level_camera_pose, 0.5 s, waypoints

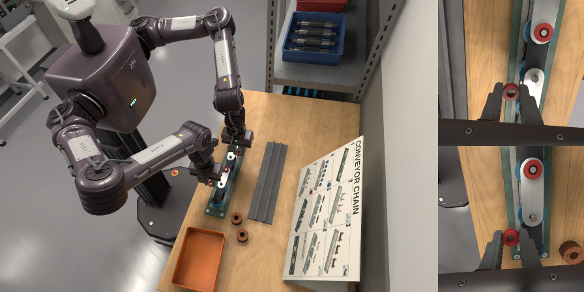R -137 858 465, 0 100 0, 95 0 -30, 21. L -25 858 594, 0 100 0, -95 0 31, 21. Base. Camera 944, -10 80 59, 99 12 0
R466714366500600500595500470021 L494714399500600500405500531021 B500500500

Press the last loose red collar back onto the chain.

R475714368500600500595500470000 L485714398500600500405500531000
